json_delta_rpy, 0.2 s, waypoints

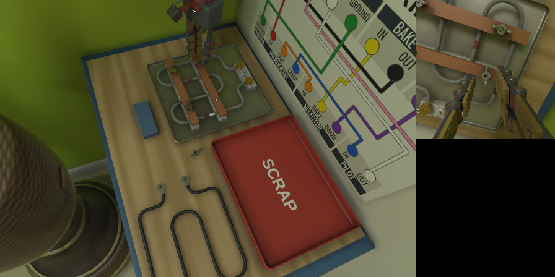R 647 209 99, 0 0 -100, -42 91 0, 33. Camera 473 -305 651, 19 41 -89, 95 -30 7

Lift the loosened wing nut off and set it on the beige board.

{"arm": {"position": {"x": 0.3, "y": 0.9, "z": -20.5}, "rotation": {"roll": 0.2, "pitch": 0.1, "yaw": -0.7}, "grip": 0.07}}
